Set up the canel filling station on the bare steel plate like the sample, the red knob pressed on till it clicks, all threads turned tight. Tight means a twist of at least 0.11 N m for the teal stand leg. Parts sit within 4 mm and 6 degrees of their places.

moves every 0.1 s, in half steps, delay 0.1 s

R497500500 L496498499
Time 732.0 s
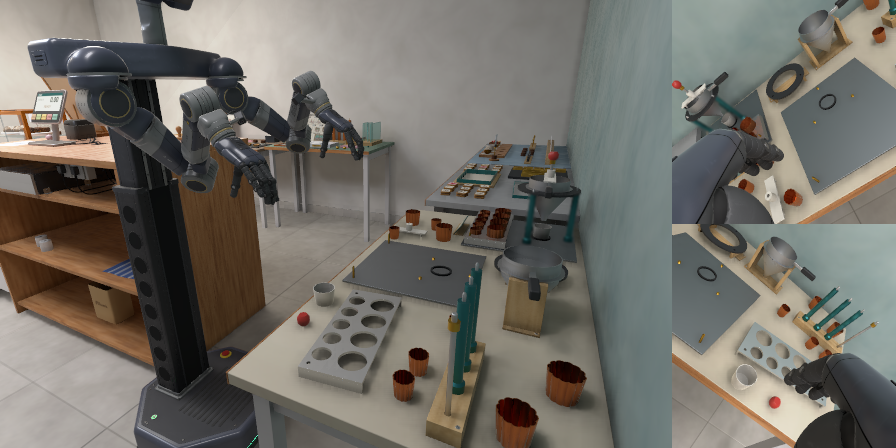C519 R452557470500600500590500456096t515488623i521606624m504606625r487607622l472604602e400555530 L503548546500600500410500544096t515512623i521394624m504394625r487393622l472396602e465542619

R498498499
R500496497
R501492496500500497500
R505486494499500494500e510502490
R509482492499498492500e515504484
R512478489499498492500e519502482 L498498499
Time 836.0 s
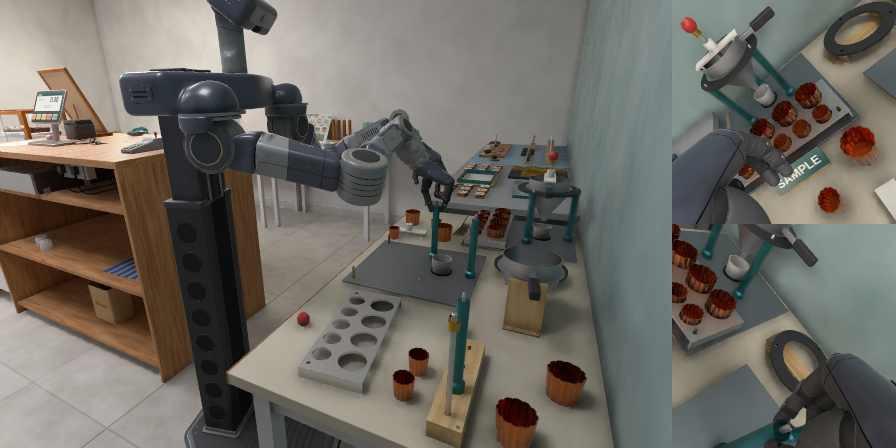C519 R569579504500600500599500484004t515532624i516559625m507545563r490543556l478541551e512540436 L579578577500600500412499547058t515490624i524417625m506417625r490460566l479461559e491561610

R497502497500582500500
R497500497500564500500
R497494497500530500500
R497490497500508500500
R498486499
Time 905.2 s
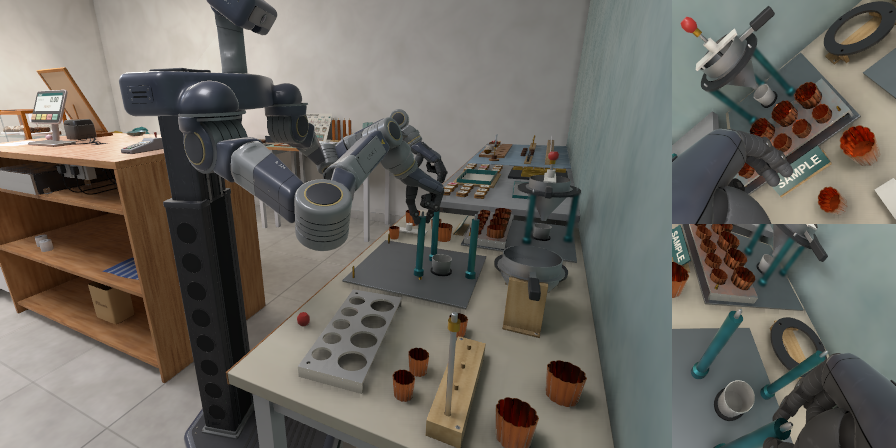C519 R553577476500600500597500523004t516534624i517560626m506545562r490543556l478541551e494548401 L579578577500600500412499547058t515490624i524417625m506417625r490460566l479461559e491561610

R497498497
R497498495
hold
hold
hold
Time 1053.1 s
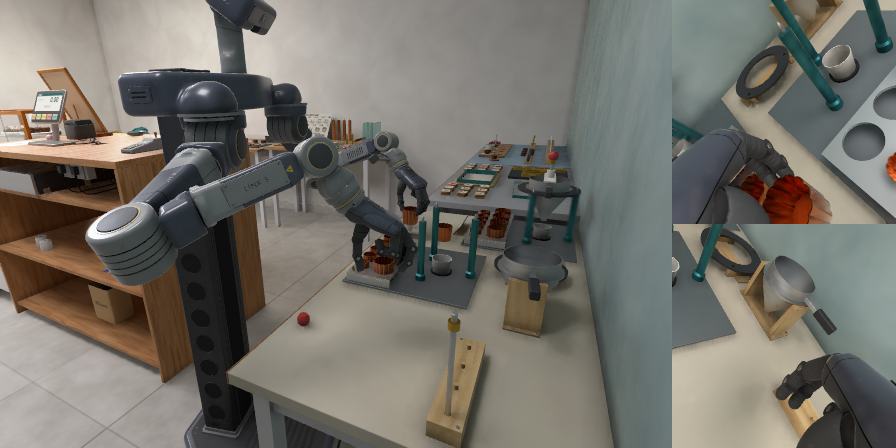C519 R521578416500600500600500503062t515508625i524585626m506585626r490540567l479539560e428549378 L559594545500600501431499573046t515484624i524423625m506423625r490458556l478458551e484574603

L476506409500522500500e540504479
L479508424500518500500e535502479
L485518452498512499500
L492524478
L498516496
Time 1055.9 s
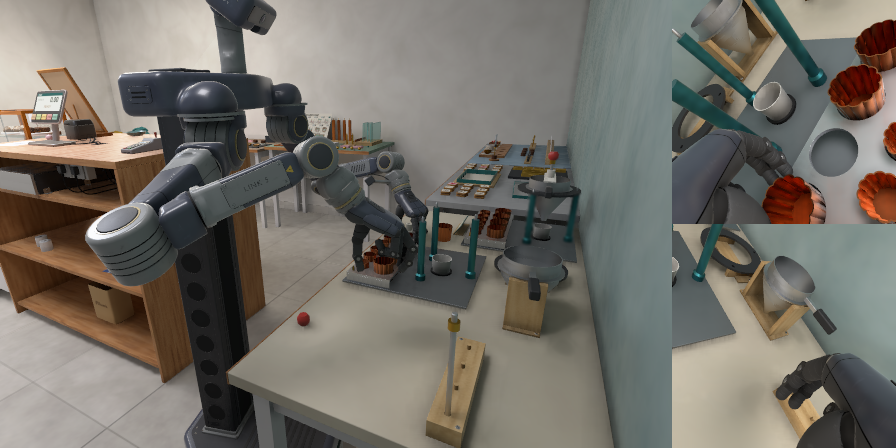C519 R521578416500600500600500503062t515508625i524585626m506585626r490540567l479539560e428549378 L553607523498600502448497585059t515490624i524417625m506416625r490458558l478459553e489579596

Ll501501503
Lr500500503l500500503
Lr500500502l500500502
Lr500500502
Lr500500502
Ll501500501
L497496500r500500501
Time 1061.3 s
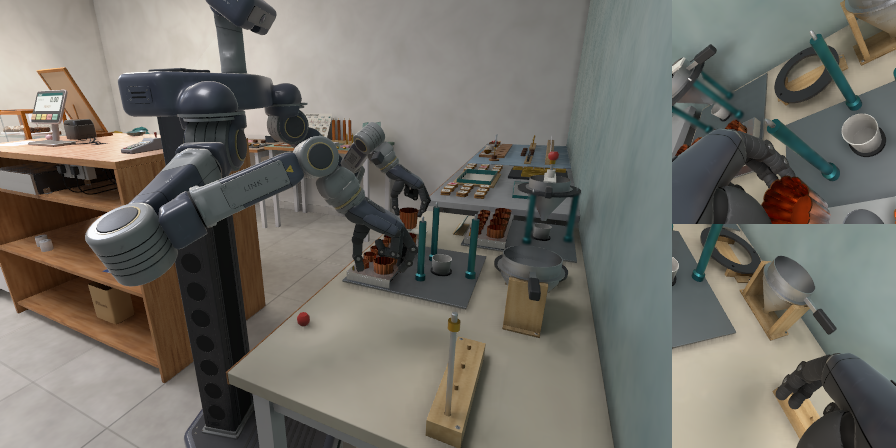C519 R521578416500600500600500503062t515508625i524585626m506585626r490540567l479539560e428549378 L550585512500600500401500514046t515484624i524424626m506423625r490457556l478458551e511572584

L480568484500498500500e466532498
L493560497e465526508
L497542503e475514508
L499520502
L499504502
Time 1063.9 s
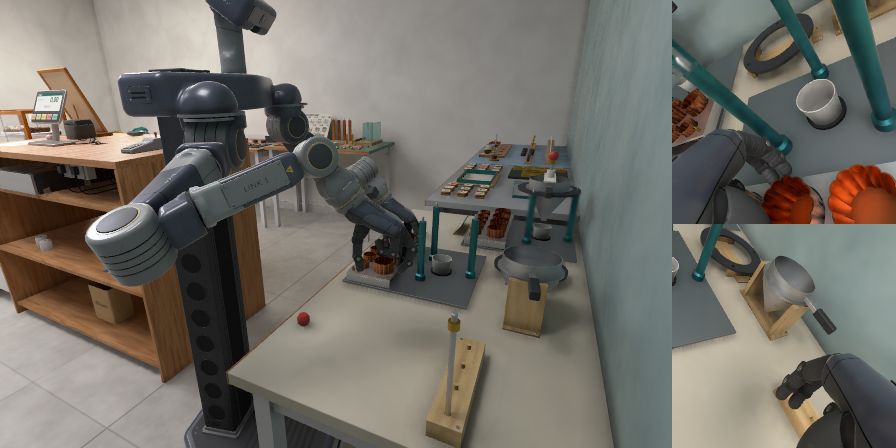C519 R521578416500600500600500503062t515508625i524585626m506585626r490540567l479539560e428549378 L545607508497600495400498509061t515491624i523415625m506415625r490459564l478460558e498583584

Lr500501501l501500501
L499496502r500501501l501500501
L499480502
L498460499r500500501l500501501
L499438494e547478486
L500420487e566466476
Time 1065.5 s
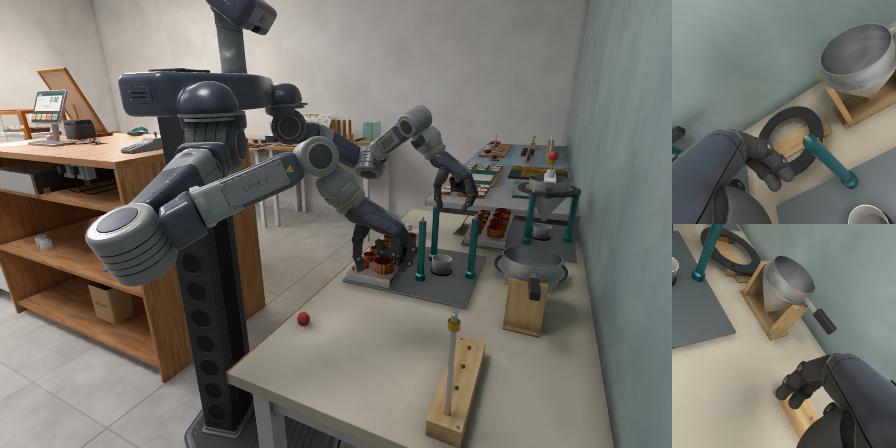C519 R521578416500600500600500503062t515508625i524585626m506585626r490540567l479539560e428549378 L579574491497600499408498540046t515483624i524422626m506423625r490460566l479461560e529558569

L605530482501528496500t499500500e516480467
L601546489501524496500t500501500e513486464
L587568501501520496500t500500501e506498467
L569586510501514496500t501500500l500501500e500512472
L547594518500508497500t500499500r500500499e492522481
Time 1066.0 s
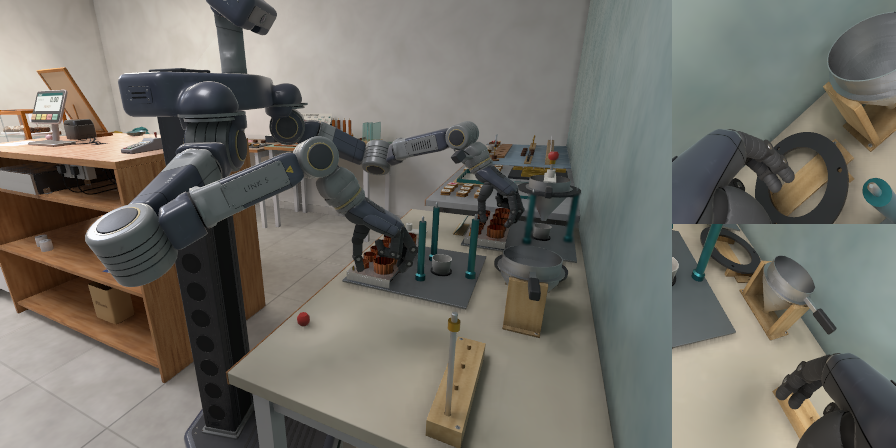C519 R521578416500600500600500503062t515508625i524585626m506585626r490540567l479539560e428549378 L605585487499600500420499560046t515484625i524423626m506424625r490460567l479460560e533553559

L531592522500504497500e489526488
L516572521
L507550516
L502524510
hold
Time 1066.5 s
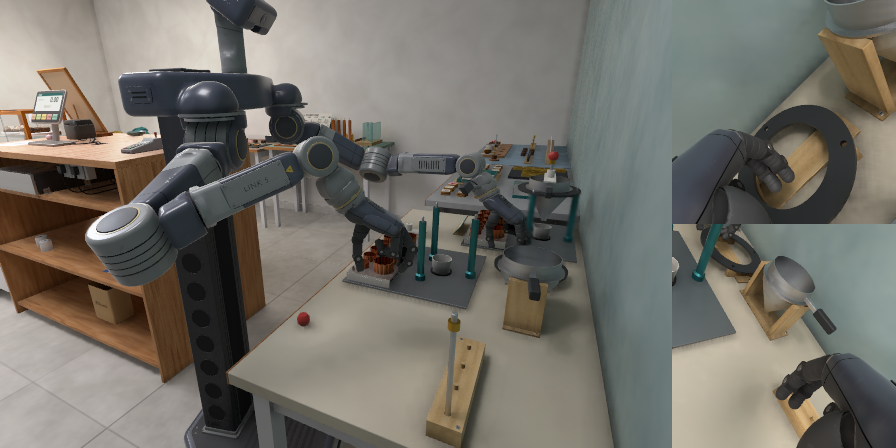C519 R520578416500600500600500503062t515508625i524585626m506585626r490540567l479539560e428549378 L612604491499600500422499562045t515483624i524423626m506424625r490460566l478461559e531558556

L497500503
hold
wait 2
L497516500
L496534502t500496500i500505500m500504500
L496540502t500495500m500505500
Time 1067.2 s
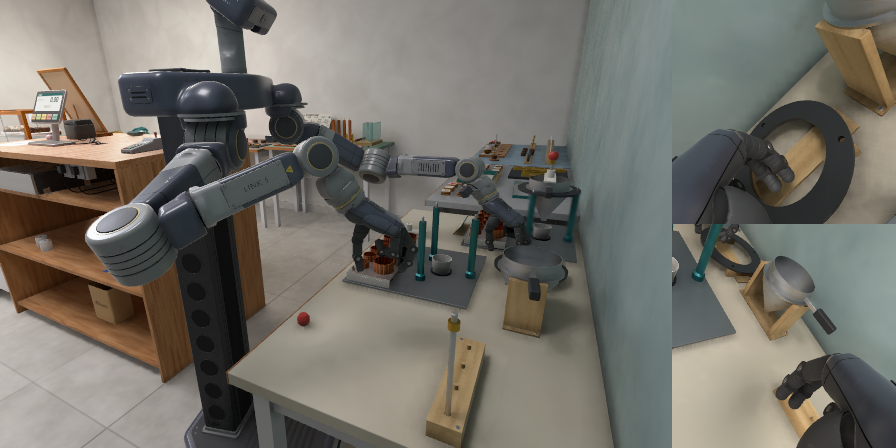C519 R520578416500600500600500503062t515508625i524585626m506585626r490540567l479539560e428549378 L612607491500600500422500562045t515483624i524423626m506424625r490460566l478461559e531559555

L497534500t500495500i500506500m500505500
L497518500t500496500i500506500m500505500
L496506502t500496500i500506500m500505500
Lt500496500i500506500m500505500
Lt500495500i500506500m500505500
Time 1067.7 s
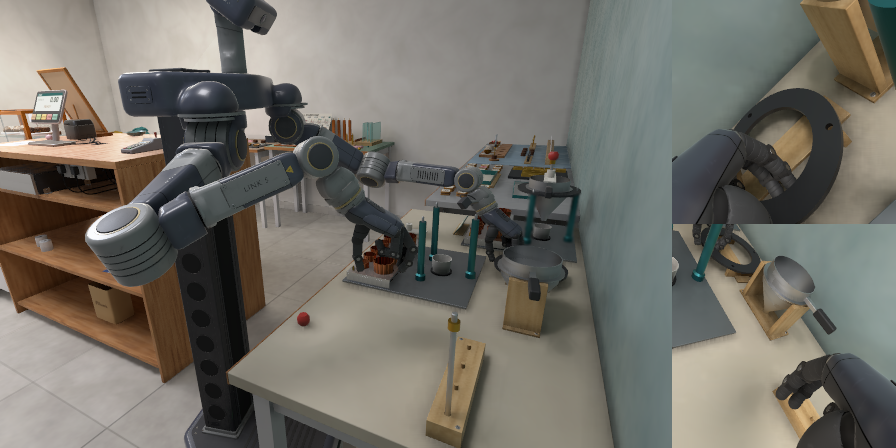C519 R521578416500600500600500503062t515508625i524585626m506585626r490540567l479539560e428549378 L612613491500600500422500562029t515476625i524433626m506432625r490460566l478461559e529561554

Lt500500499i500501500m500505500
L499498502t500493499i500504499m500502499
Lt502481495i499509497m500507497r500499498l501499498
Lt503470490i498514495m499511494r500500497
L497494500t503469488i498515494m499513494r500500497l501499497
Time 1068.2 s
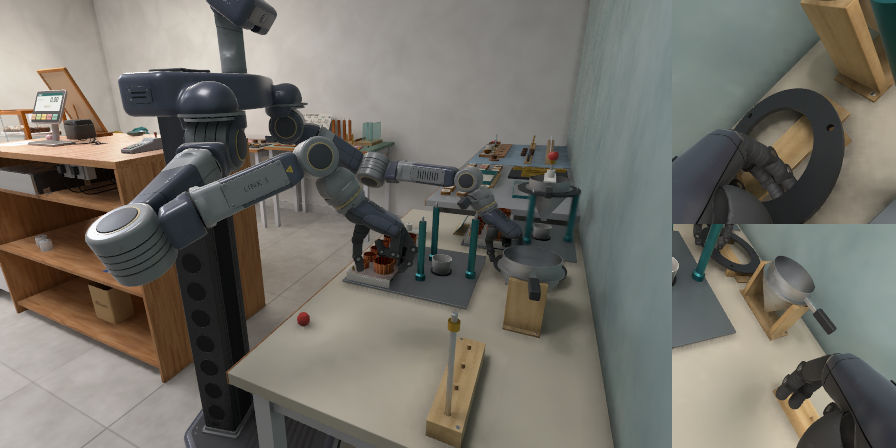C519 R521578416500600500600500503062t515508625i524585626m506585626r490540567l479539560e428549378 L612613491500600500422500562024t515474624i524435626m507435625r490460565l479461558e529561554

L497480500t503469488i498517494m499514494r500500497
L496462499r500500497l500500498
L491438492t503470489m499515494r500500497l500500498
L486422486t501492497i498507498m500505499r500500497l500500498
L482408481t501493498i498508497l500499498e516464505
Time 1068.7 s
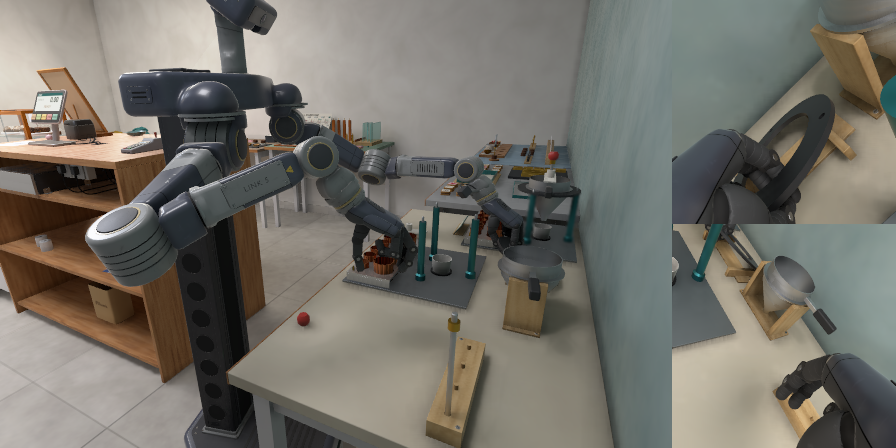C519 R521578416500600500600500503062t515508625i524585626m506585626r490540567l479539560e428549378 L610603489500600500422500562000t516452618i523445622m505447620r490460560l479460555e530560555

L479400478t502490496i498508497m500504499r500499497l500499498e519458502
L475398480t502487494i498510497m500506498l500499498e517460498
L468402482t502486494i498511497m500506498l500499498e514464498
L453408488i498512496m500506498r499499499e510468510
L437418498t502485493i498513495m499507497
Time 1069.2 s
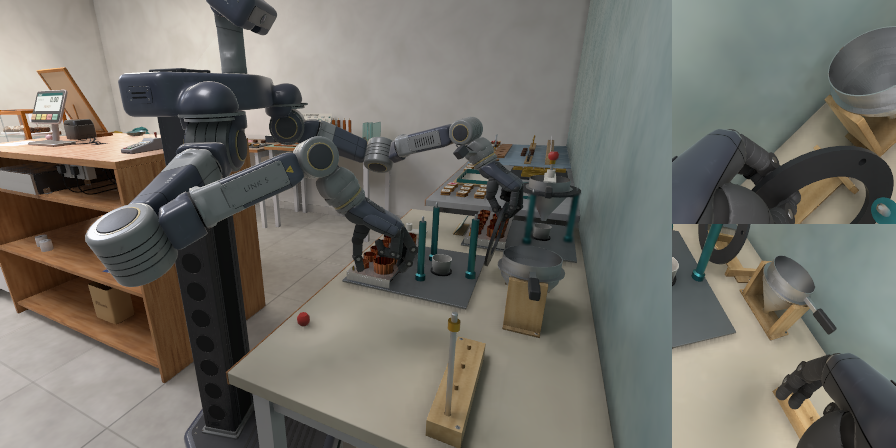C519 R521578416500600500600500503062t515508625i524585626m506585626r490540567l479539560e428549378 L604577483500600500421500562000t516453619i522446624m506449621r490459557l478459551e534550556

L419440512t502484493m499508497r500499499
L406462522i498513495r500498499
L402482529t503483492i498514494
L401496533i498515494m500508496e476532545
L399506536t503482491e472532547
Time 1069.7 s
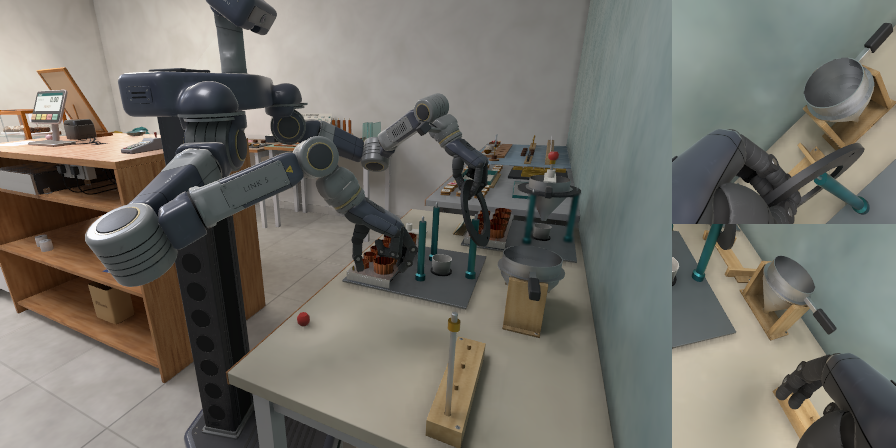C519 R520578416500600500600500503062t515508625i524585626m506585626r490540567l479539560e428549378 L580565488501600500421501562000t516452620i522446625m505451622r490457556l478458551e533551566

L399508536e470532543
L407506533i498518493e474530533
L421508528e477526525
L448516520m501505497e481522518
L475526508
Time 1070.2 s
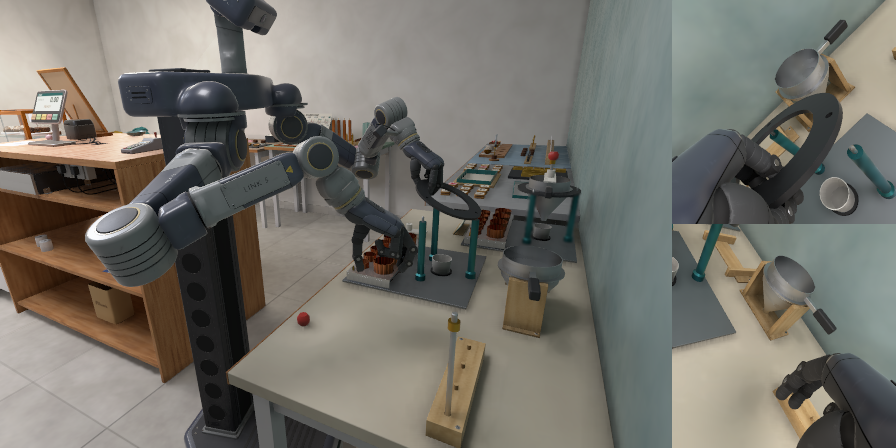C519 R520578416500600500600500503062t515508625i524585626m506585626r490540567l479539560e428549378 L557568496501600500421501562000t516451620i525447625m504454621r490456556l478458551e525560576

L493520502m500506497
Lt502482491
hold
Lt502486493i496512495m501504498
L499496502t501494498i497508497m502500501r500500499l500499499
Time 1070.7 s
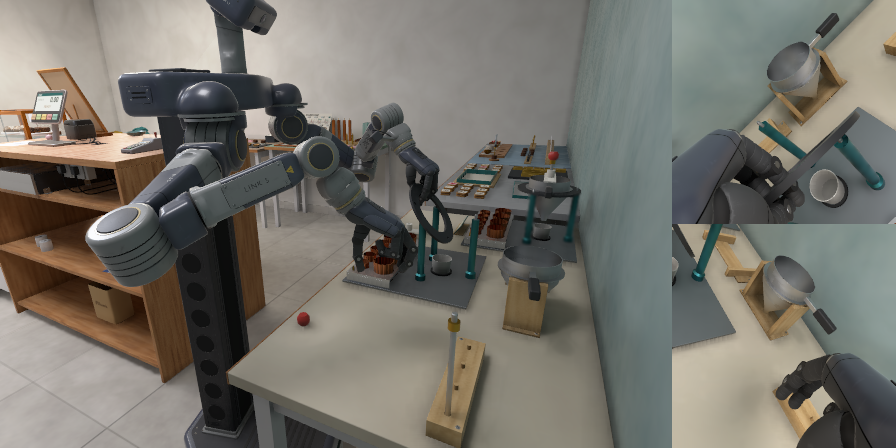C519 R521578416500600500600500503062t515508625i524585626m506585626r490540567l479539560e428549378 L555571497500600500422500562000t516450620i525449625m504454621r490456556l478458551e523562578

L507488498498500499500t501499500i497506498m501498501
L516478493497498497500t500497500m500499501
L520472488497496495500t500496499i497509497l500501500
L521472486495496493500t500495498m500501500r500500501
L521470486495496493500t500496498
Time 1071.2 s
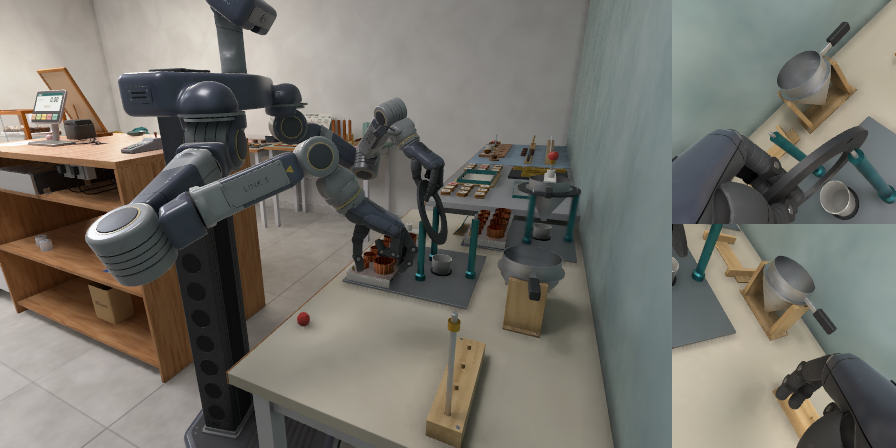C519 R521578416500600500600500503062t515508625i524585626m506585626r490540567l479539560e428549378 L559567494502600499421503561000t516451621i525447626m505453622r490457555l478458550e525560576

L522466489493496492500t500493497i497511496m500501499
L520462491492496491500t501490495i496512495m500502498
L521458494493496489500t501487494i496513495m500503498
L524454496493494487500t502484492i495514494m500505498e511478499
L524450499490494484500t502482491i495516493m500506497e509480502
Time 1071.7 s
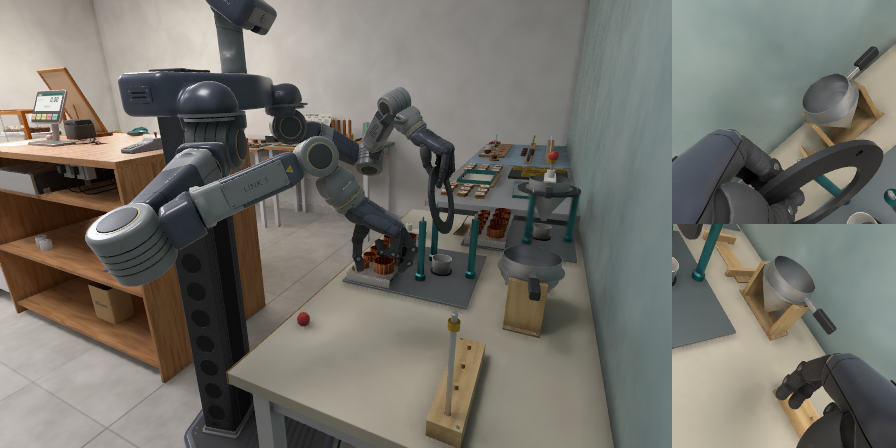C519 R521578416500600500600500503062t515508625i524585626m506585626r490540567l479539560e428549378 L566557491511599493419513557000t516451621i525448626m505454621r490457556l477458550e529556573

L524446509490496484500t502481489i495516492m500506496e504486508
L523444516490496484500t502479489i497519492m499507496e501488511
L524446524488496483500t502479489i500521491e496492517
L524448527488498483500
L521454525491498485500t502479489
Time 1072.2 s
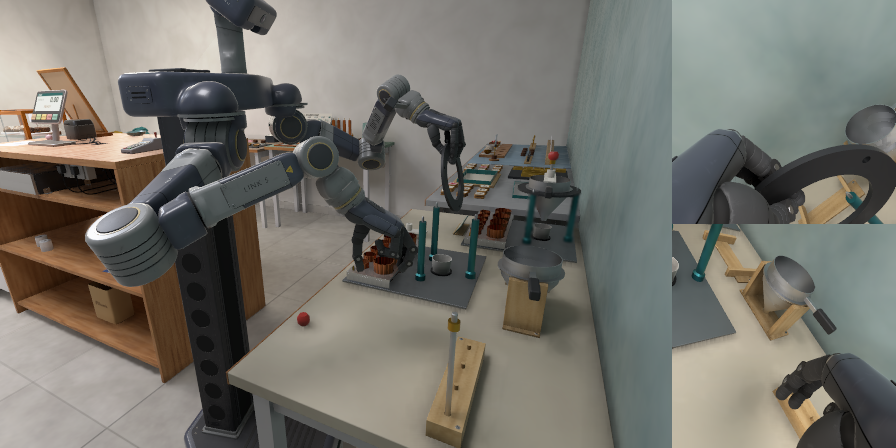C519 R521578416500600500600500503062t515508625i524585626m506585626r490540567l479539560e428549378 L574542494526595484420531551000t517452621i525448626m506456622r490457556l478458550e530551575

L515466520493498489500
L506482512
hold
L497498500
hold
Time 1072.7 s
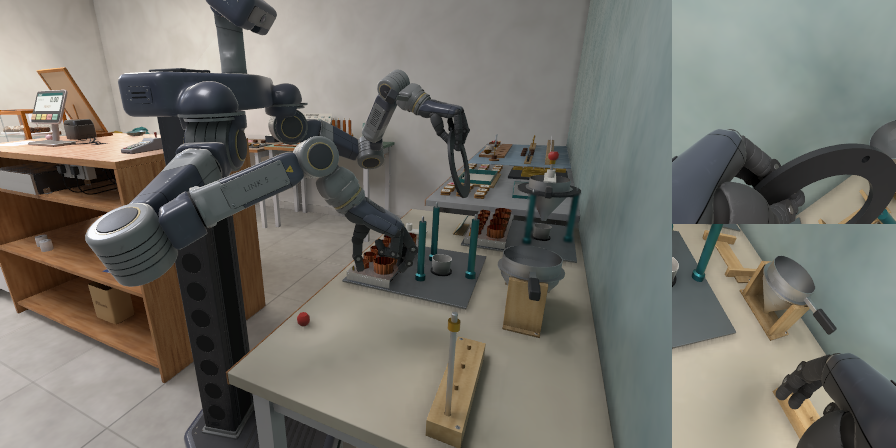C519 R521578416500600500600500503062t515508625i524585626m506585626r490540567l479539560e428549378 L577536497532593480422537549000t517452621i525448626m506456621r490457556l478458550e529551578

hold
hold
L517498501498500499500
L538498497
L562500493
L582502491e512486482
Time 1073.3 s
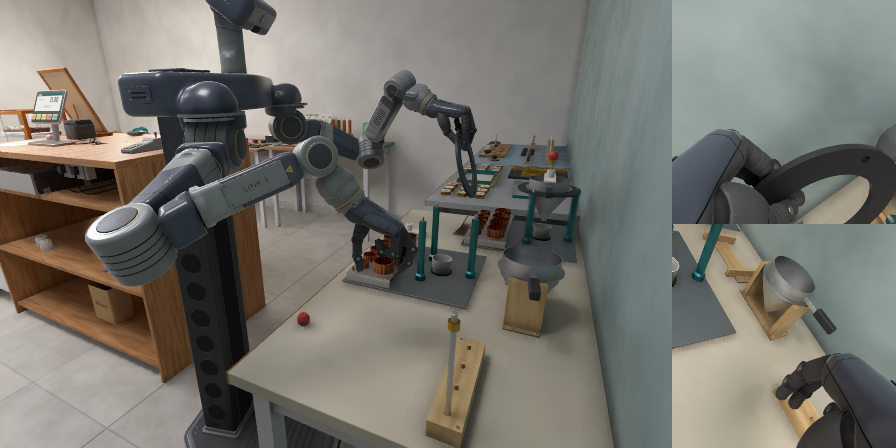C519 R520578416500600500600500503062t515508625i524585626m506585626r490540567l479539560e428549378 L583536496532593480422538549000t517452621i525448626m506456621r490456556l478458550e529551577

L593502490e515482479
L594504488498500496500e516482474
L591514486
L586526482
L574542478
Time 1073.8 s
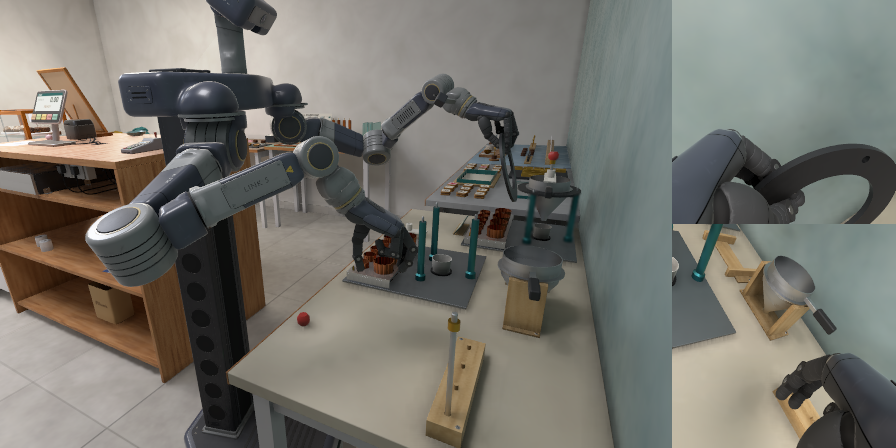C519 R521578416500600500600500503062t515508625i524585626m506585626r490540567l479539560e428549378 L609539492532592479422539549000t517452621i525448626m506456621r490456556l478458550e533546570

L564552475
L556560476498500496500
L550566473
L545568472
L544568471
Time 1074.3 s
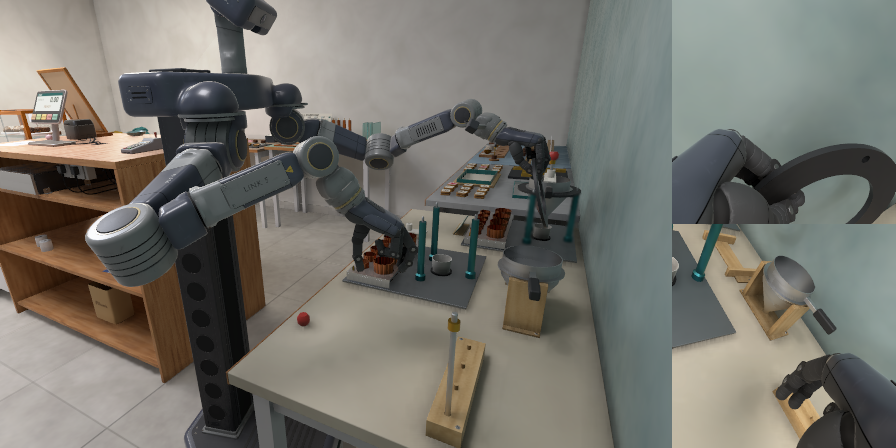C519 R521578416500600500600500503062t515508625i524585626m506585626r490540567l479539560e428549378 L626556484533592479422540549000t517452621i525448626m506456621r490456556l478458550e535548559

L541568474e502500456
L536568478e501498457
L525558484e497502462
L515550491497500497500e497506472
L505544497
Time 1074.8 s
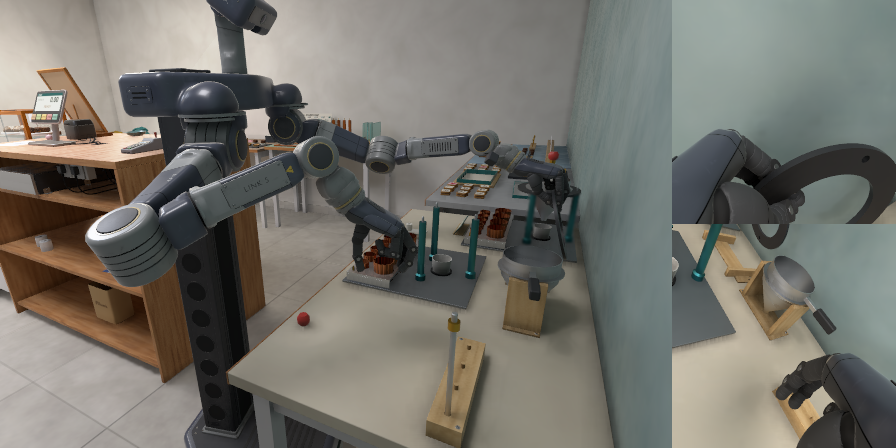C519 R521578416500600500600500503062t515508625i524585626m506585626r490540567l479539560e428549378 L636573478534592478423540549000t517452621i525448626m506456621r490456556l478458550e535548547

L501544498
L500542500
L497542503
L493540505502500501500
L487536507503502503500
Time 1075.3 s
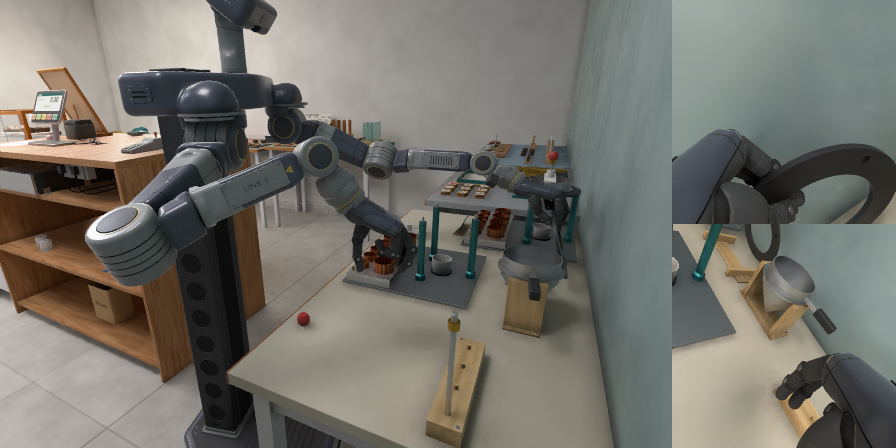C519 R521578416500600500600500503062t515508625i524585626m506585626r490540567l479539560e428549378 L637586478534591478423541549000t517452621i525448626m506456621r490456556l478458550e534552544

L476528511503504505500
L468522518504504508500
L465522521507506511500
L465520521507506511500
L465520518507508511500
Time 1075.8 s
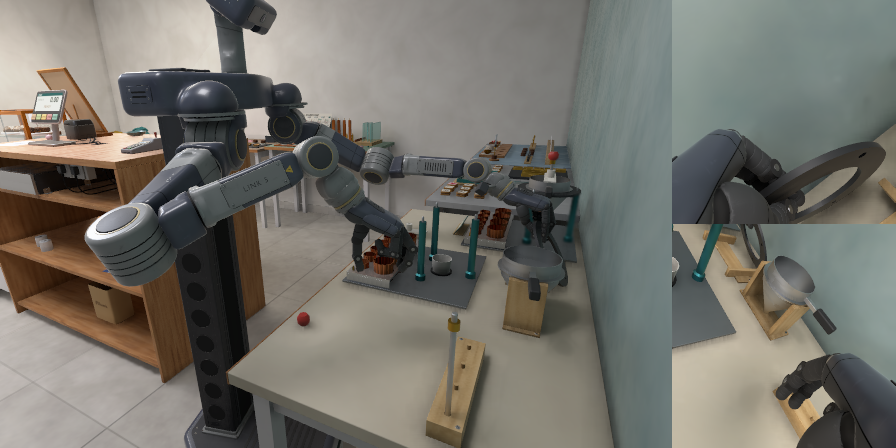C519 R520578416500600500600500503062t515508625i524585626m506585626r490540567l479539560e428549378 L630594481527594481423533554000t517451621i525448626m506456621r490457556l478458550e532557548

L467522519508510512500
L467524519508512512500
L468526518508512512500i494518491
L473528517508514512500t503479489i494519491
L475528516511514512500
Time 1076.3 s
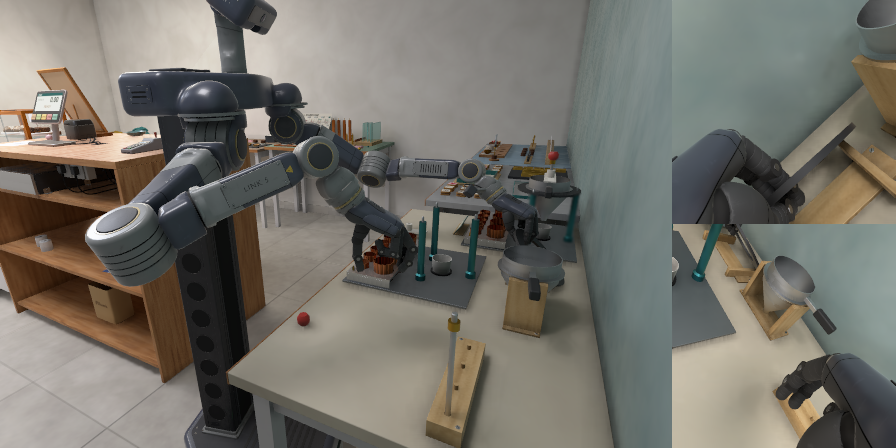C519 R521578416500600500600500503062t515508625i524585626m506585626r490540567l479539560e428549378 L621601486515598487426520564000t517451621i525448626m506456621r490457556l478458550e530561553

L476530514511512512500t504479489
L479530514511510512500
L480530512510510510500
L484528510508508509500
L487526507507506508500t505479489
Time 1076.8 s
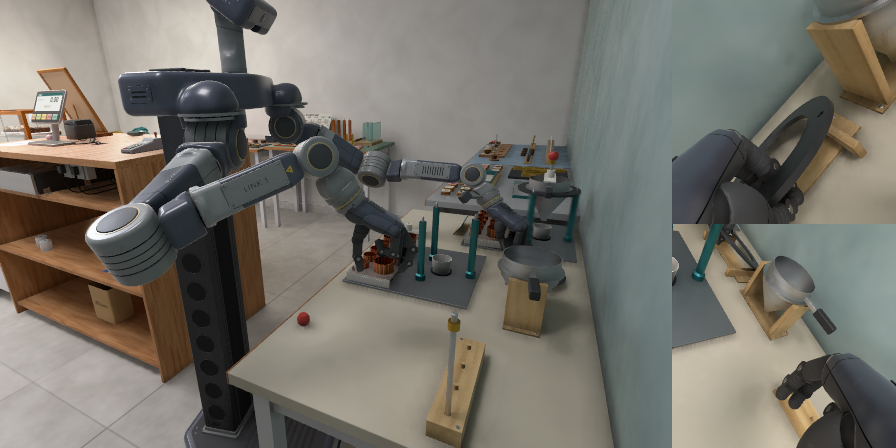C519 R521578416500600500600500503062t515508625i524585626m506585626r490540567l479539560e428549378 L616610490505600495431507572000t517451621i524447626m505457621r490457556l478458550e530560552

L488524506508506506500
L487528507508504506500
L487530507507504508500
L488528506t505477488
L488524506504502511500
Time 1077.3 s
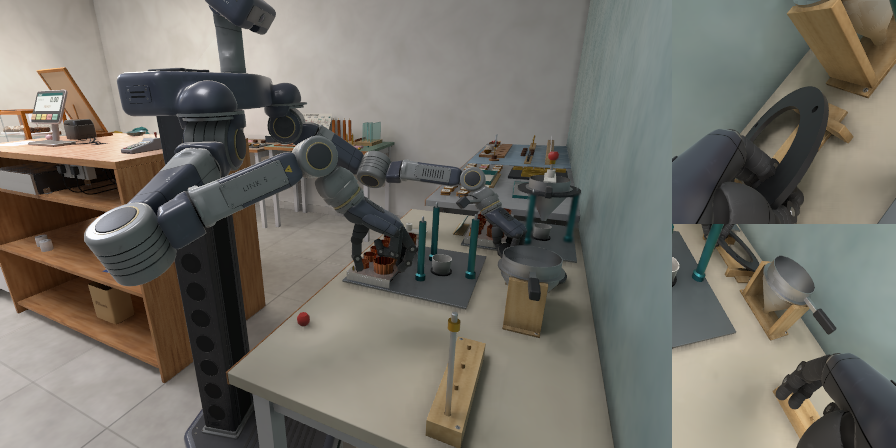C519 R520578416501600500600499503062t515508625i524585626m506585626r490540567l479539560e428549378 L615613491505600498433505574000t518454622i524447626m505459620r490457555l478458550e530561551

hold
Lt506476487
L490514502501500511500t504481491i496515494m500501499
L490512502t501493498i499505499e509486492
L492508504t500501500i501500500m500499500
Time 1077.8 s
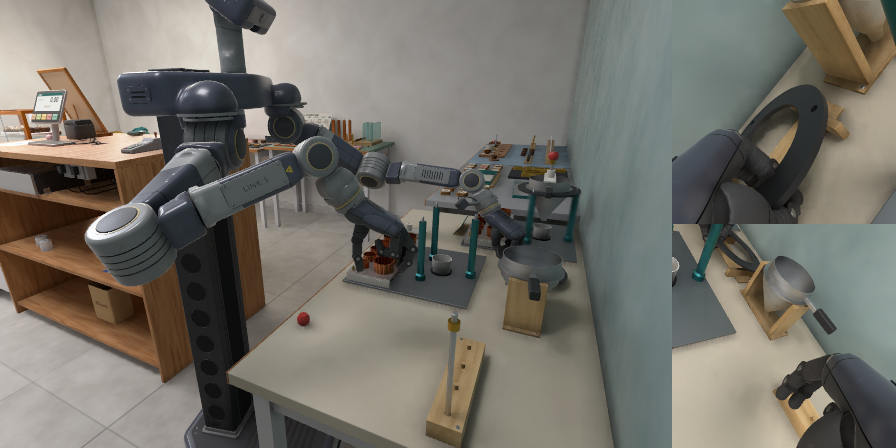C519 R520578416500600500600500503062t515508625i524585626m506585626r490540567l479539560e428549378 L614615491505600499433504575000t518455622i523446626m505460619r490457556l478458550e529561551

L493502505t499501500i501499500m500497501
L493496502t499499498i499501498m500495501
Lt499498498i500497499m500494501
Lt498511500i500488497m501486503r500502505l501502502
Lt497526501i499480498m501474505r500501505l501502505
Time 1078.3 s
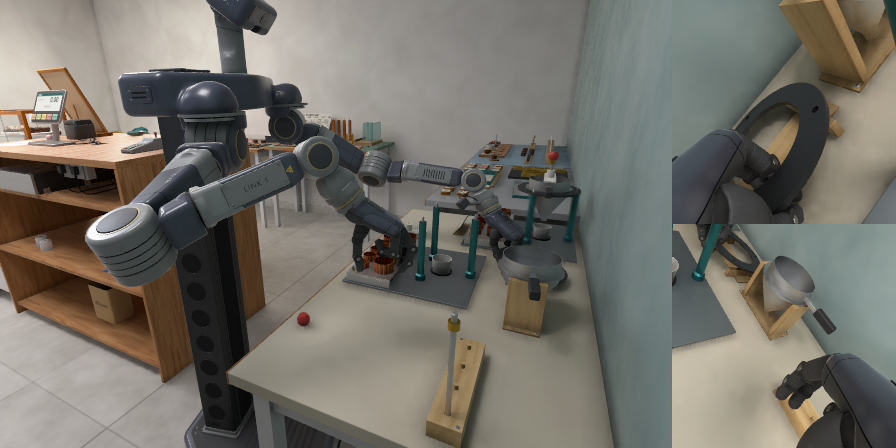C519 R520578416500600500600500503062t515508625i524585626m506585626r490540567l479539560e428549378 L614615491501600500434501575000t518460622i524442626m505455620r490457556l478459550e530560551

Lt497527501i499483499r500501504l501501504
Lt499514500m500478502r500500502l501501506
Lt500502501r500500502
Lm500493501r500500502l500500504
Lm500499501r500500502
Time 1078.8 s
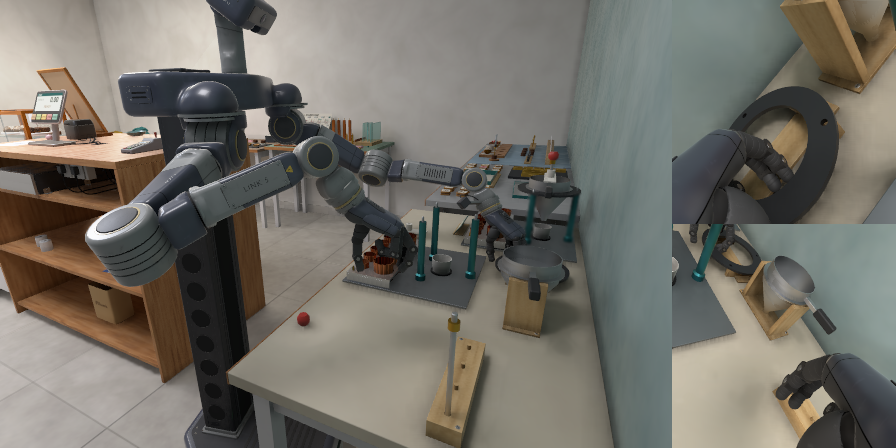C519 R520578416500600500600500503062t515508625i524585626m506585626r490540567l479539560e428549378 L614615491500600500434500575048t515485624i523423625m506422625r490458562l479461558e531559551

Lt500499500m500501500r500500502
Lm500501500
Lr500501501
hold
Lr500501501
hold
Lr500501501
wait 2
L496490502500496500500
L496482502502494501500t500496500i501503501m500504500
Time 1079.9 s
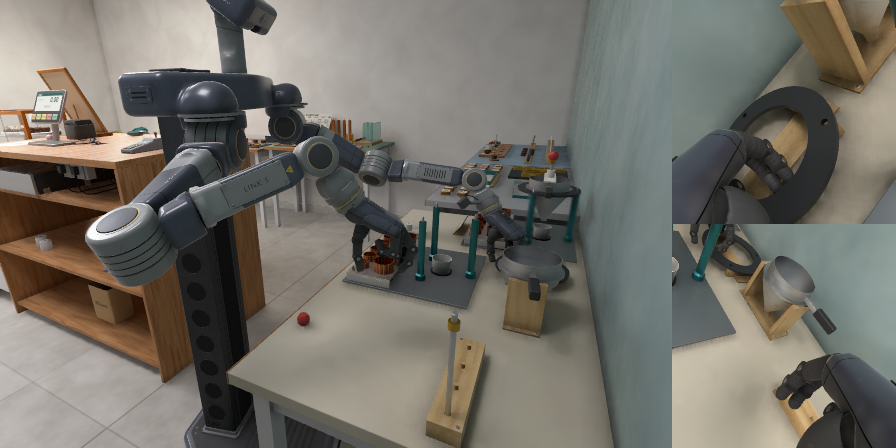C519 R521578416500600500600500503062t515508625i524585626m506585626r490540567l479539560e428549378 L614615491500600500433500574046t515484624i523423625m506422625r490460566l478461559e531559551

Lt500495500i501504501m500505500
L497494500500498500500t500495500i500505500m500505500
Lt500496500i500506500m500505500
Lt500496500i500506500m500505500
L497500503t500496500i500506500m500505500
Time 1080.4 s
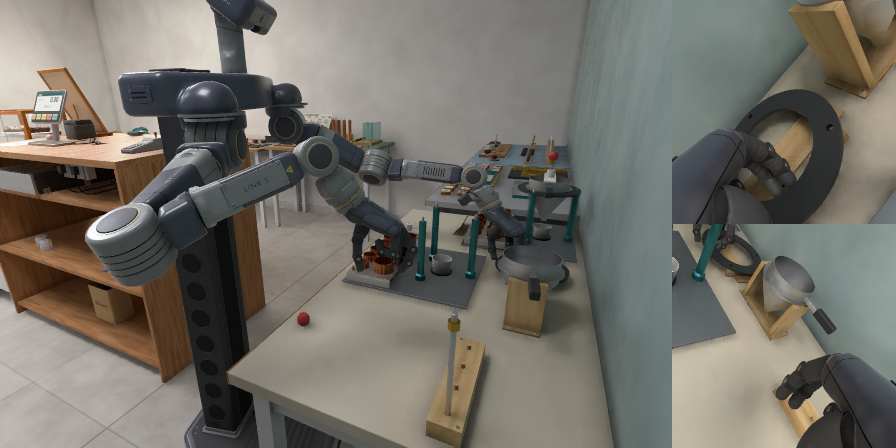C519 R521578416500600500600500503062t515508625i524585626m506585626r490540567l479539560e428549378 L613613491500600500431500572034t515478625i524429626m506429625r490460566l478461559e531559552

Lt500496500i500506500m500505500
Lt500495500i500506500m500505500
Lt500499500i500502500m500501500
Lt500488497i499506498m500505498r500500499l501500499
Lt502476492i498511496m500510495r500500497l501500497
Lt503468488i498515495m499514494
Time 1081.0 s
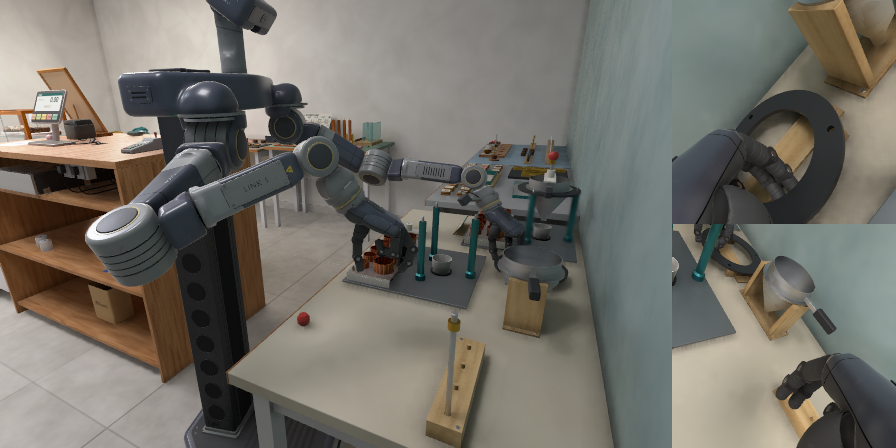C519 R520578416500600500600500503062t515508625i524585626m506585626r490540567l479539560e428549378 L613613491500600500431500572025t515475625i524435626m506434625r490460566l479461559e531559552

Lr500500497l500500497
Lt503469488i498517494m499515494r500500497
Lr500500497l500500498
Lr500500497l501499498
hold
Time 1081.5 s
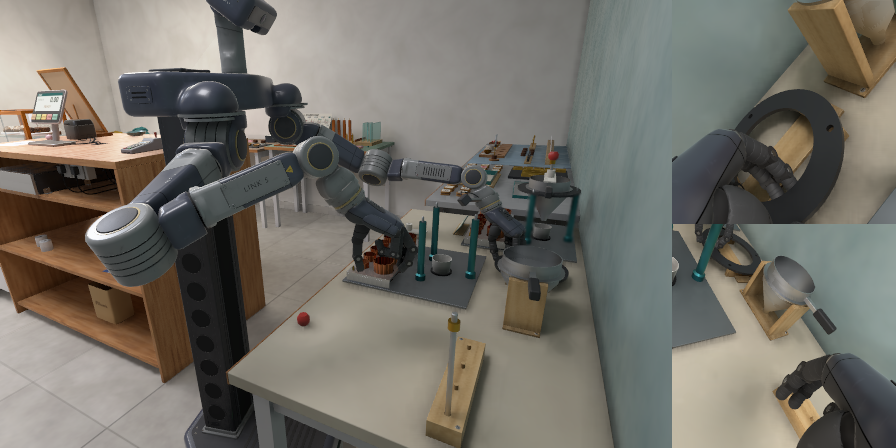C519 R521578416500600500600500503062t515508625i524585626m506585626r490540567l479539560e428549378 L613613491500600500431500572023t515473624i524435625m506435625r490460561l479461555e531559552

Lr500499497l500499498
hold
hold
L499480502r499499499l500499498
L499458502
L499432502
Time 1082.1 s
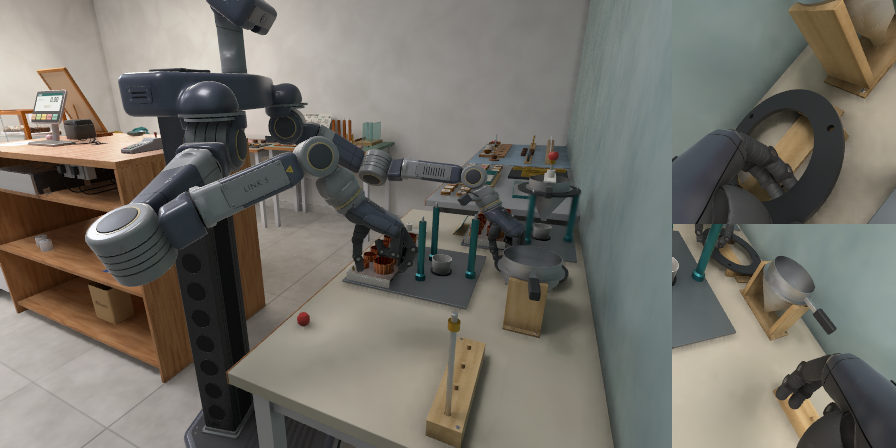C519 R521578416500600500600500503062t515508625i524585626m506585626r490540567l479539560e428549378 L613612491499600500431499572023t515473624i524435626m506435625r490459557l479459552e531559552

L497412503t504470488i497517494r500499499
L496398502
L494392501
L485390503e516454515
L471394505500498500500
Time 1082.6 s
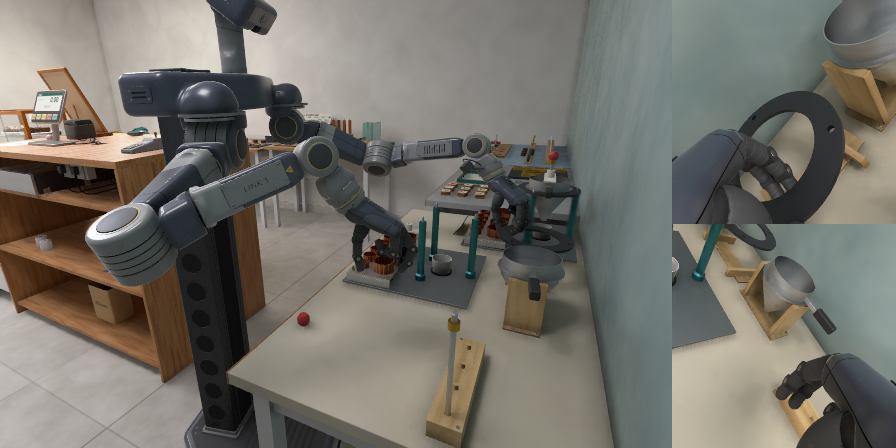C519 R521578416500600500600500503062t515508625i524585626m506585626r490540567l479539560e428549378 L613588491500600500431500572023t515472624i524435626m506435625r490458556l478458551e534551555

L449408505500496500500
L430424508500496500500
L411448508500494500500
L397470510499492502500e482522545
L392490510499492502500e478530544
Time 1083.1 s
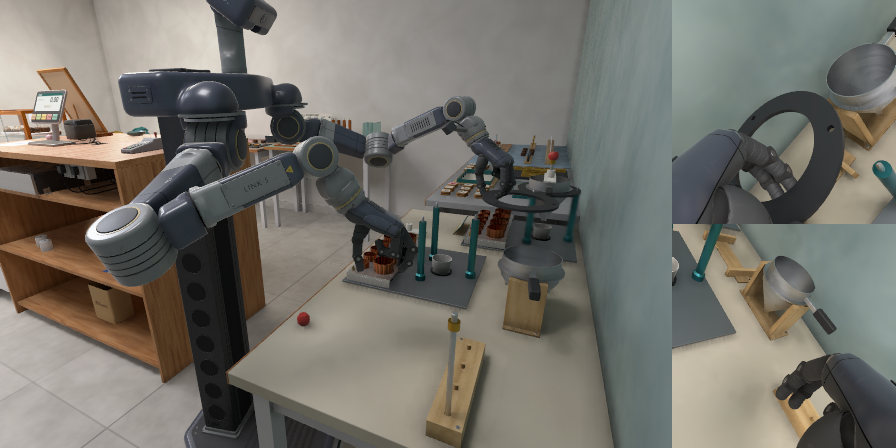C519 R520578416500600500600500503062t515508625i524585626m506585626r490540567l479539560e428549378 L598565493500600501428500570023t515472624i524435626m506435625r490458556l478458551e534548565

L390502509499492502500e476534537
L390508509499492502500e475536528
L391510507500492500500e477534522
L400512507500494500500e479530516
L413512507500494503500e481526511
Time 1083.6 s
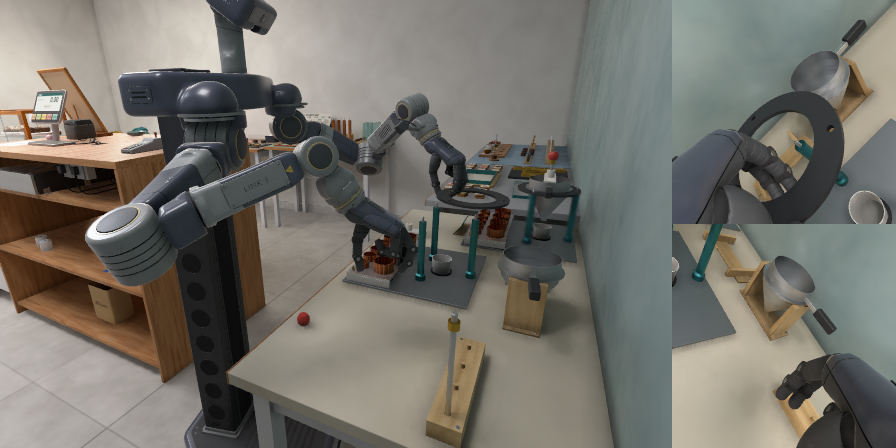C519 R521578416500600500600500503062t515508625i524585626m506585626r490540567l479539560e428549378 L569565495501600500423501564023t515472624i524435626m506435625r490458556l478458551e527557575

L444520506e482524506
L475528503e485522506
L490520500
hold
L499498502
